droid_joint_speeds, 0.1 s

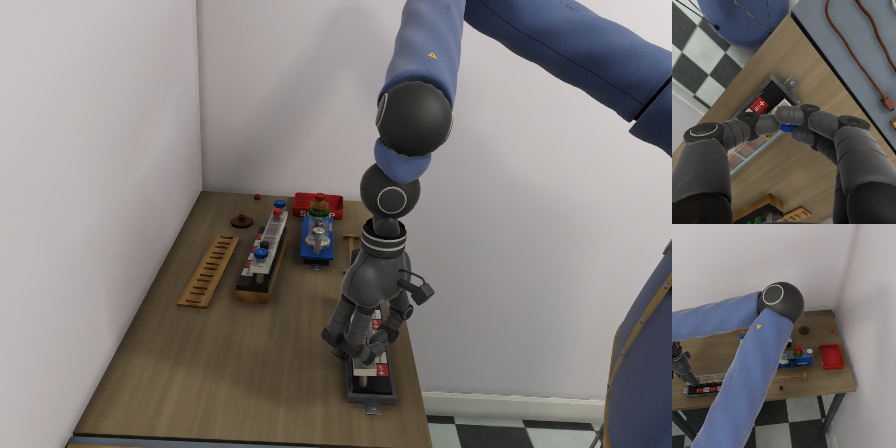R joints 113 7 -106 125 -66 11 136, 493 121 84, 0 0 -100, 31 95 0, 3, tips 0 -15 157, 15 0 153, -15 20 162. Torso joints 591. Base. Camera 265 726 611, 40 -80 -45, -87 -48 8

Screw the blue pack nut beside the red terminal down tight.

[0.00, 0.00, 0.00, 0.00, 0.00, 0.00, 0.00, 1.00, 0.000, -0.021, 0.010, 0.000, -0.049, -0.029, 0.000, 0.045, 0.041, 0.000, 0.000, 0.000, 0.00]
